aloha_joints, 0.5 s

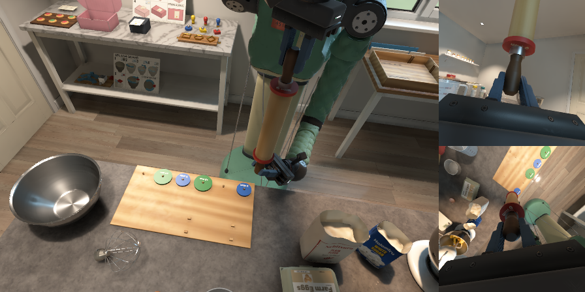R joints 138 16 -119 96 -45 78 90, 700 64 564, -1 0 -100, -46 -89 1, 28. L joints -2 -1 -7 115 -67 33 -98, 699 61 202, 64 -56 53, -66 -75 1, 28. Torso joints 838. Camera 1187 84 824, -63 -20 -75, -37 93 5
[-0.040, -0.023, -0.114, 2.004, -1.163, 0.571, -1.710, 0.25, 2.407, 0.281, -2.074, 1.675, -0.782, 1.354, 1.572, 0.25, 0.838]

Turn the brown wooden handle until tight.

[-0.038, -0.033, -0.108, 1.999, -1.154, 0.583, -1.727, 0.00, 2.516, 0.208, -2.226, 1.671, -0.641, 1.272, 2.430, 0.00, 0.838]
